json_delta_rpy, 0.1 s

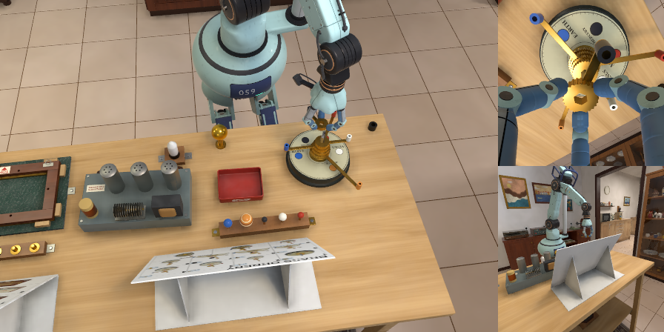R 384 107 192, -1 -1 -100, -20 98 -1, 29, tips 0 -23 146, 20 11 145, -20 11 145. Base. Camera 1021 -271 1128, -51 14 -85, 26 96 0

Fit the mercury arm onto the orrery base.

{"arm": {"position": {"x": 0.3, "y": 2.2, "z": -6.3}, "grip": 0.10}}
